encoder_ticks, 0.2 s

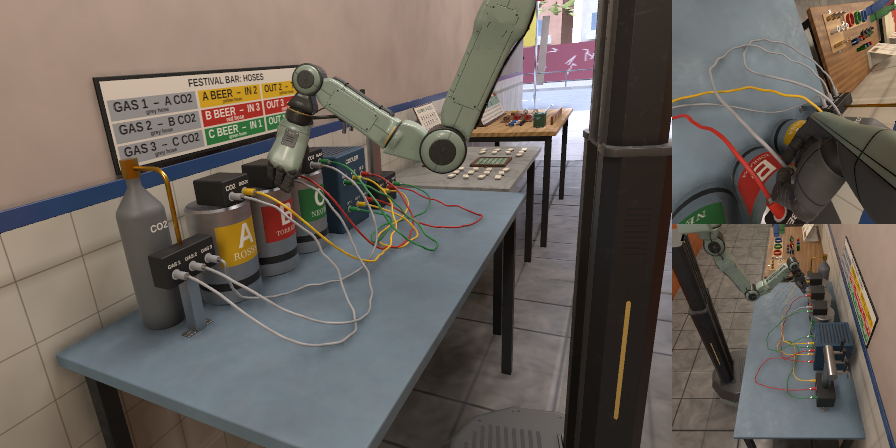R joints -2 17 109 5 -103 -92, 620 4 1054, 39 -51 -77, 13 86 -50, 0, tips 22 42 129, 24 68 131, 8 52 89, -13 48 80. Torso joints 789. Base. Camera 130 1064 1309, 32 -90 -31, -95 -31 -9
2022,2243,3293,2110,873,1001,0,22,42,129,24,68,131,8,52,89,-13,48,80,789,0,0,2048

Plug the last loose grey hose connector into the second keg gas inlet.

2022,2247,3287,2110,876,1001,0,22,45,129,24,64,130,8,52,89,-14,48,80,789,0,0,2048
